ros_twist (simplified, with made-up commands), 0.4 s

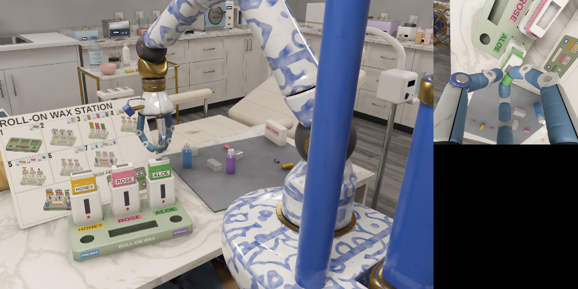R 476 133 209, -10 3 -99, 97 -22 -10, 13, tips 0 -13 144, 14 6 145, -14 6 146. Base. Camera -368 572 622, 74 -55 -39, -59 -81 1

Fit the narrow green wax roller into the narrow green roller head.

twist: {linear: {x: 0.001, y: 0.000, z: -0.007}, angular: {x: -0.01, y: 0.00, z: 0.00}}
gripper: {position: 0.000}
thumb: {thumb_x: 0.000, thumb_y: 0.000, thumb_z: 0.000}
index: {index_x: 0.000, index_y: 0.000, index_z: 0.000}
middle: {middle_x: 0.000, middle_y: 0.000, middle_z: 0.000}
cmd_vel: {linear: {x: 0.000, y: 0.000}, angular: {z: 0.000}}
